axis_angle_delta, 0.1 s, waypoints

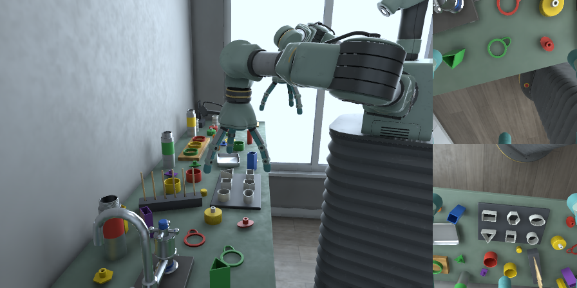R 382 27 329, 0 0 -100, 0 100 0, 142, tips 0 -82 147, 71 41 147, -71 41 147. L 342 479 276, 6 0 -100, 62 -78 3, 142, tips 0 82 147, 71 -41 147, -71 -41 147. Base. Camera 9 1087 546, 51 -80 -31, -85 -53 -2

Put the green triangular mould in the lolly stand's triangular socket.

right position: 0.0 0.0 -0.1
left position: -0.6 1.8 -1.9; rotation: -0.14 0.01 0.99 11.8
